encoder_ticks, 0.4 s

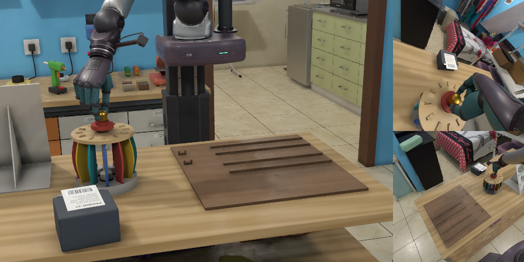R joints 36 50 3 77 4 16 -9, 620 -353 191, 0 0 -100, 87 -49 0, 12, tips 17 26 125, 15 63 125, 7 45 70, -10 41 62, -21 40 56. Torso joints 830. Base. Camera 1966 -395 561, -93 20 -30, 21 98 -3
2459,2618,2081,2925,2088,2229,1949,12,17,26,125,15,63,125,7,45,70,-10,41,62,-21,40,56,830,0,0,2048

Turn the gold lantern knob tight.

2458,2618,2080,2924,2088,2230,1950,17,7,24,124,25,66,125,7,45,69,-10,41,62,-22,40,56,830,0,0,2048
